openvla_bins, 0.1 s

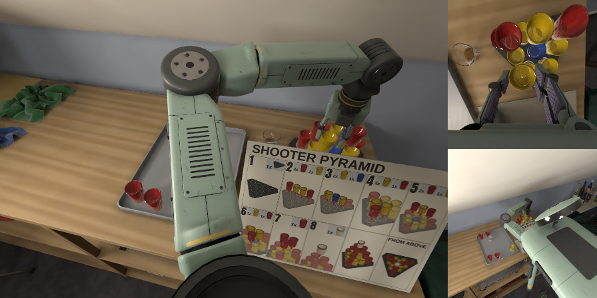R 314 -38 618, 7 54 84, 91 31 -27, 46. Base. Head 12 48. Camera 585, 0 -67 -74

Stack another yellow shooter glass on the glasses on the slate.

128 128 128 128 128 128 83 128 128 128 128 128
